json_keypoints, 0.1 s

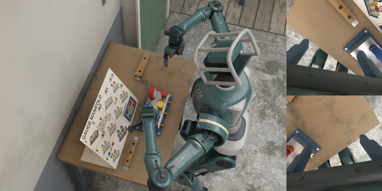R 315 -257 173, 0 1 -100, -48 -88 -1, 110. L 314 233 187, 1 -1 -100, 49 -87 1, 110. Base. Camera 80 984 1784, 17 -51 -85, -95 -30 -1
{"right": {"points": [314.4, -258.1, 292.5, 345.6, -200.3, 172.9, 283.9, -314.5, 172.1]}, "left": {"points": [312.8, 233.6, 306.5, 345.0, 176.0, 187.1, 282.1, 289.4, 185.9]}, "base": [0.0, 0.0, 0.000]}

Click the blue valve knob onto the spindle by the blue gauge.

{"right": {"points": [314.6, -258.2, 292.2, 345.7, -200.5, 172.5, 284.0, -314.7, 171.8]}, "left": {"points": [312.8, 242.9, 302.6, 344.4, 186.1, 182.7, 282.4, 300.0, 182.5]}, "base": [-0.1, 0.1, 0.000]}
